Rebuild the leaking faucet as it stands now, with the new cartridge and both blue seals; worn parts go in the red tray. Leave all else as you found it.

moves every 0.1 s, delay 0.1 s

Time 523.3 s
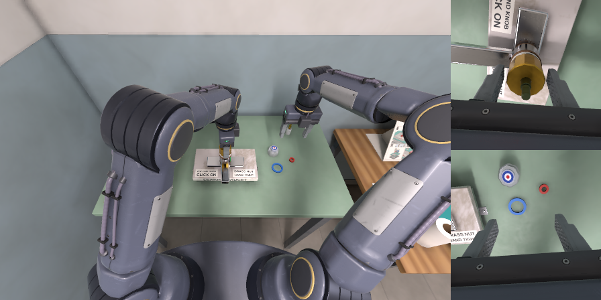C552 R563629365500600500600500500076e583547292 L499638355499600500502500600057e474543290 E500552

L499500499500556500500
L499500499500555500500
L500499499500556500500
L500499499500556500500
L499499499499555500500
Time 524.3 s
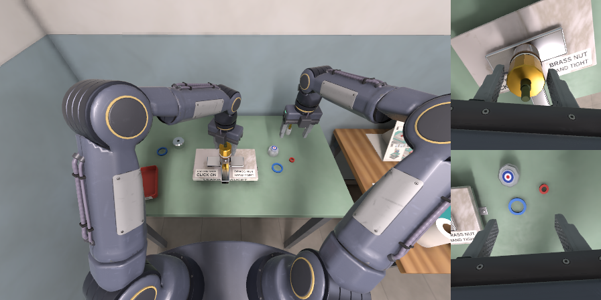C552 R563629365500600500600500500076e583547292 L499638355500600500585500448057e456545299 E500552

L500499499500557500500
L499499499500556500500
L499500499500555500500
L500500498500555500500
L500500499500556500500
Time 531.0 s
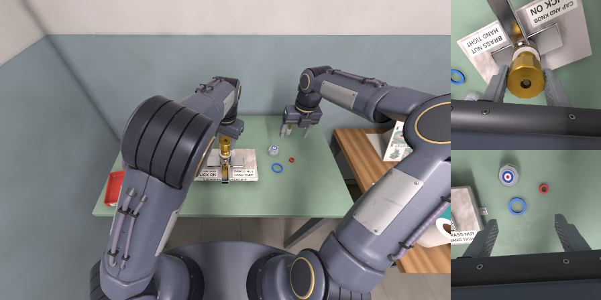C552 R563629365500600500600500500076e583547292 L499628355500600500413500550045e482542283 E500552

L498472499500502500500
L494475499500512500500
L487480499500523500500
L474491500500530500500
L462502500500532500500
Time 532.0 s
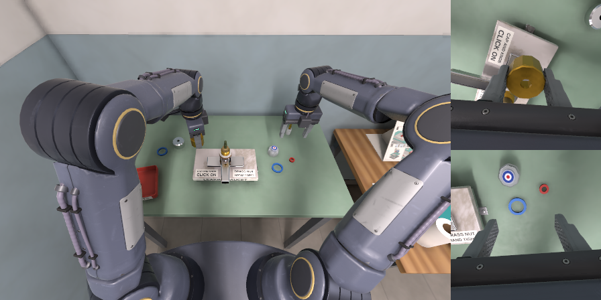C552 R563629365500600500600500500076e583547292 L472628355500600500474500597045e461536284 E500552

L459536500500523500500
L462538500500523500500
L465539499500523500500
L469543499500524500500
L473546500500525500500
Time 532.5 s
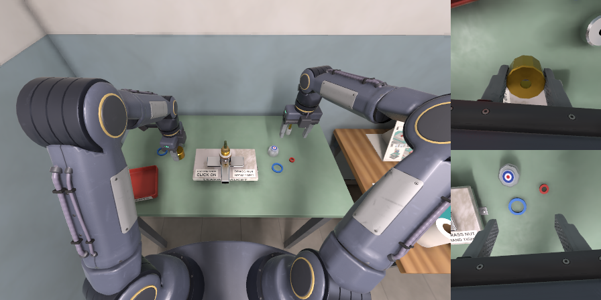C552 R563629365500600500600500500076e583547292 L451649356500600500517500598045e451540293 E500552

L482544500501524500500
L489539499501522500500
L495526499500513500500
L499513499
L500504499
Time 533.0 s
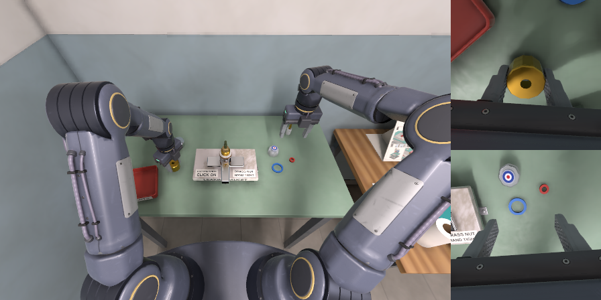C552 R563629365500600500600500500076e583547292 L444669356500600500550500587045e444549305 E500552

hold
hold
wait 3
L501499500
hold
hold
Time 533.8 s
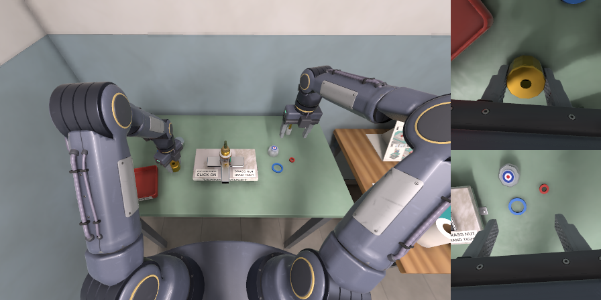C552 R563629365500600500600500500076e583547292 L444670356500600500550500587045e445550306 E500552

hold
L500499499501500500527
hold
hold
hold
hold
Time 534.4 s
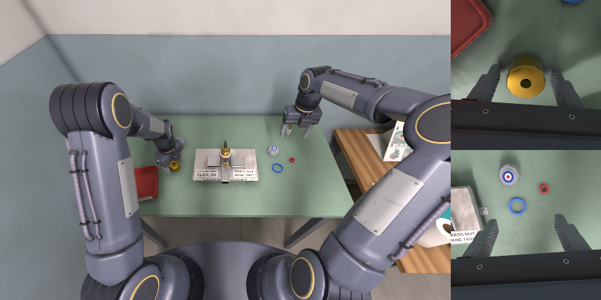C552 R563629365500600500600500500076e583547292 L445670356500600500550500587072e445550306 E500552

hold
L499497499
L499492499
L500485499
L500477499
L504467499500506500500
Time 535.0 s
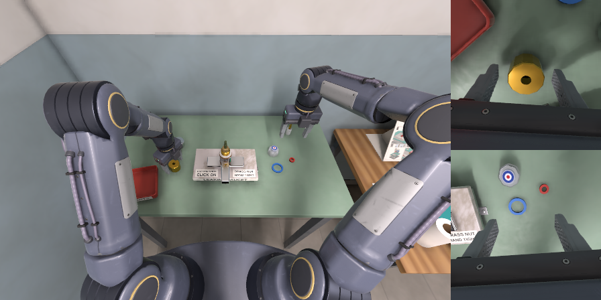C552 R563629365500600500600500500076e583547292 L445665356500600501550499587072e444547302 E500552

L511458498499515500500
L520453498500519500500
L528453498500519500500
L534455498500518500500
L538457498500517500500
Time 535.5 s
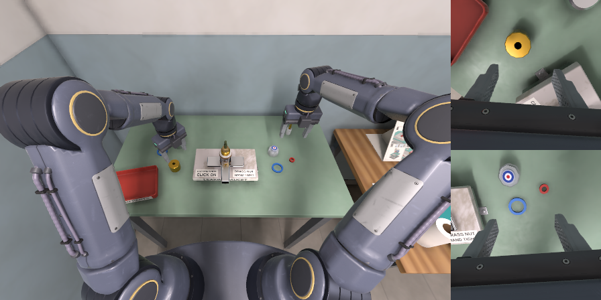C552 R563629365500600500600500500076e583547292 L453644356500600501570499572072e444540292 E500552

L541459499500517500500
L542464498499516500500
L544468498499517500500
L549471498500519500500
L548481498500519500500
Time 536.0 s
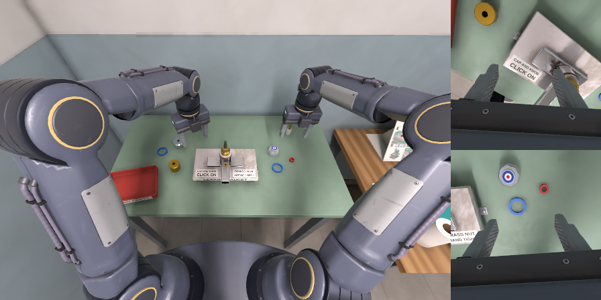C552 R563629365500600500600500500076e583547292 L475623355500600500589500546072e448537287 E500552

L545493498500520500500
L538508498500520500500
L530523498500520499500
L519531499500516499500
L508530499500511500500
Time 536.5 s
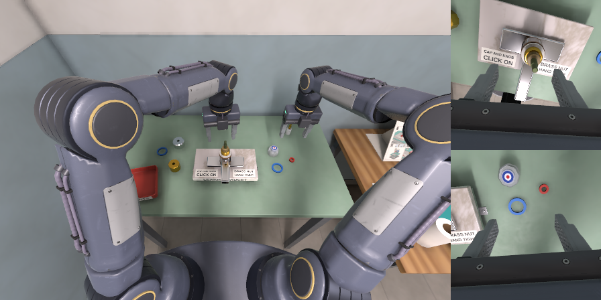C552 R563629365500600500600500500076e583547292 L498625355500600500600500507072e458541293 E500552

L502521498501507500500
L499509499
hold
hold
hold
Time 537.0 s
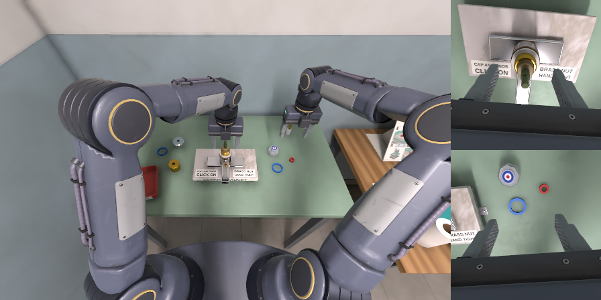C552 R563629365500600500600500500076e583547292 L500633355500600500600500499072e459542295 E500552

R499499499500500500496 L500499499500500500460
L500499499500500500460
L499499499500500500460
L499499499500500500460
L499499499500500500460
L499500499500500500461
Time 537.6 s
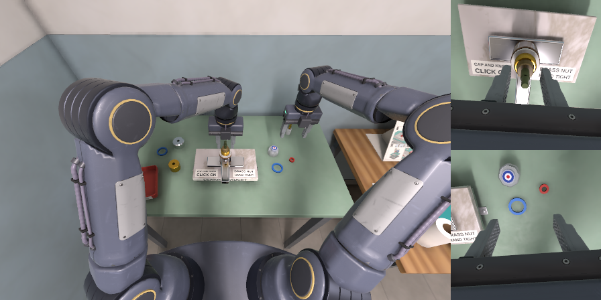C552 R563629365500600500600500500072e583547292 L500633355500600500600500499033e459542295 E500552

hold
hold
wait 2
R498499499 L500497499
R494497498 L500492499
R487494497 L500486499
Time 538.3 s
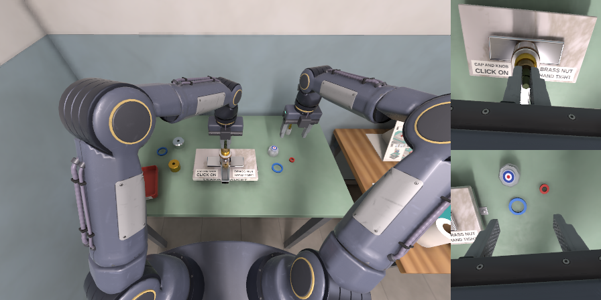C552 R562629365500600500600500500072e583547292 L500633355499600500600501499010e459542295 E500552

R480491495 L500480499
R474489494 L500477498
R470489494 L500471499
R468490494500501500500 L493475497500499499500
R468491494 L480491494500496500500
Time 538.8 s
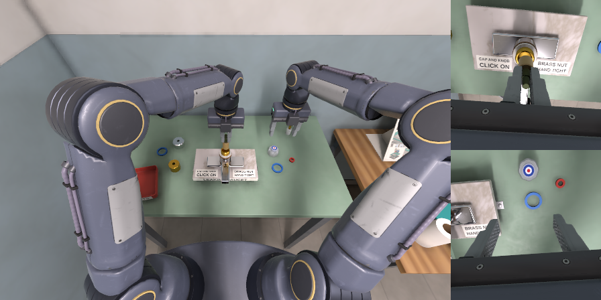C552 R550624363500600500600500500072e579546292 L500622355500600501600500499010e458540293 E500552

R468492494 L465506492500493500500
R468493494 L453511488499494500500
R467494494 L446513486499495500500
R467494494 L446514486500496500500
R467495494 L446516486500496500500
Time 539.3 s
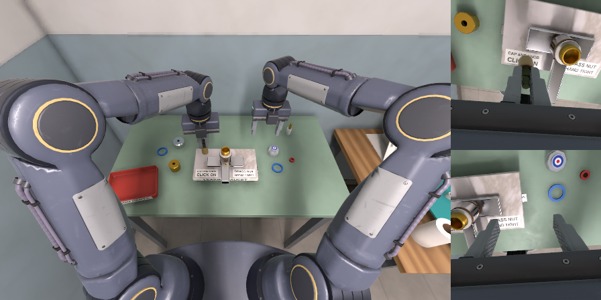C552 R531621360500600500600500499072e571544294 L475627349501600500600499509010e444536284 E500552

R468497494 L448517486500497501500
R468498494 L448519486500497501500
R468499494500501500500 L449521487500497500500
R468499494 L448522487500497500500
R467501494e486505511 L449523487500497500500
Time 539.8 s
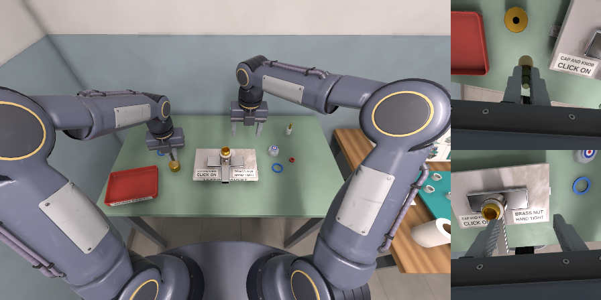C552 R514620357500600500600500499072e563545298 L447638342501600500599499515010e433535279 E500552

R469501494 L450523487
R472502495 L452524487500498501500
R478502495 L458522488500498501500
R485502497 L467518491
R493501498 L480510494500499500500
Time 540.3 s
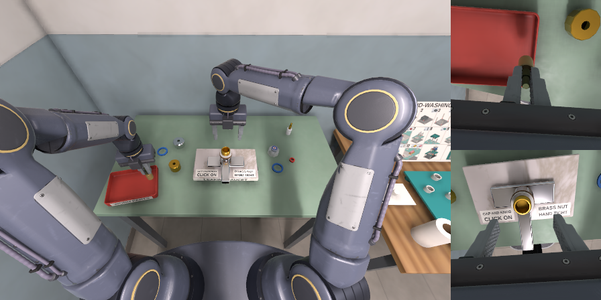C552 R501621355500600500600500499072e557547302 L424650337500600500598500518010e427537280 E500552

hold
hold
R501499499 L501499499
hold
hold
hold
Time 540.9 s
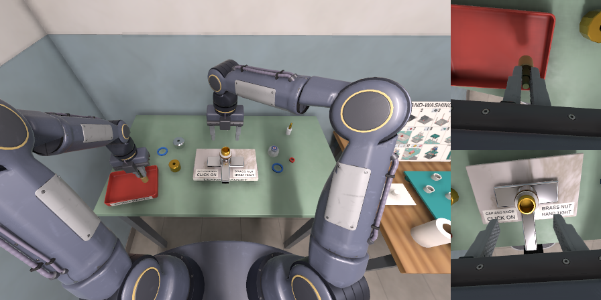C552 R499621355500600500600500498072e556547302 L421652336500600500598500519010e425538280 E500552

R502499499 L502499500
hold
hold
hold
R501508499 L498502499
R501517499 L497506499
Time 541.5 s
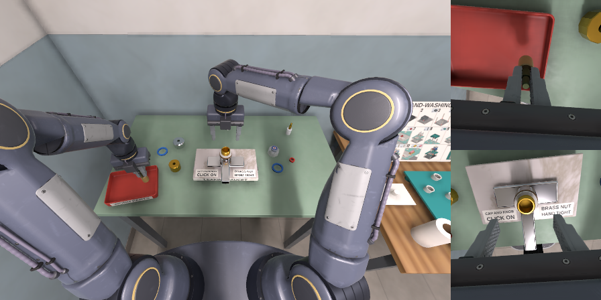C552 R500621355500600500600500498072e556547302 L421652336500600500598500519010e425538281 E500552

R501526499 L498514499
R500530499 L500519499
R500531499 L500516499
R501529499 L500511499
R501523499
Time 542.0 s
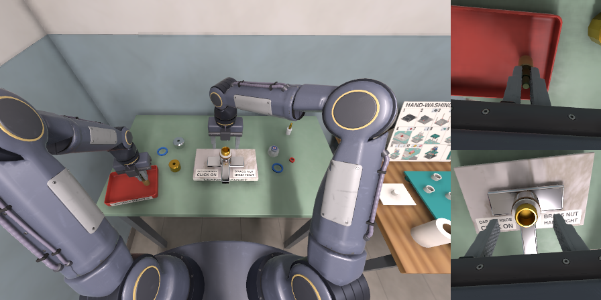C552 R500637355500600500600500498072e555551307 L420660336500600500598500519010e425541287 E500552

R500514499 L501501499
R500506498
hold
R501499499
hold
R501499499500500500470 L500499499500500500540
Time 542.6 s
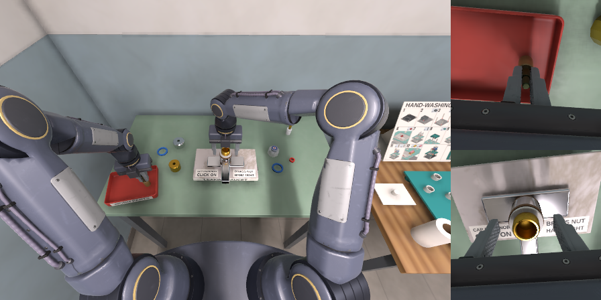C552 R500643354500600500600500498072e554552308 L420661336500600500598500519010e425541287 E500552

L500499499500500500540
L501499499500500500540
L501499499500500500540
L501499499500500500539
R500500499500500500495
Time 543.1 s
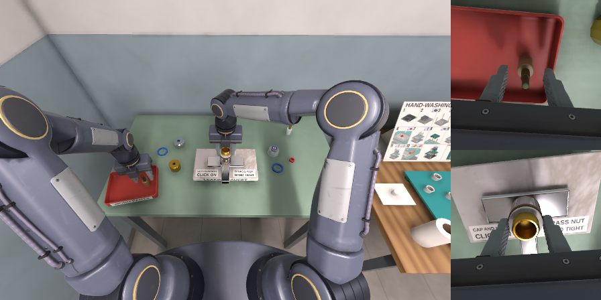C552 R500642354500600500600500498045e554552308 L420661336500600500598500519050e425541287 E500552

hold
hold
R501499499
R501494499 L501492500
R501488499 L504483500501501501500
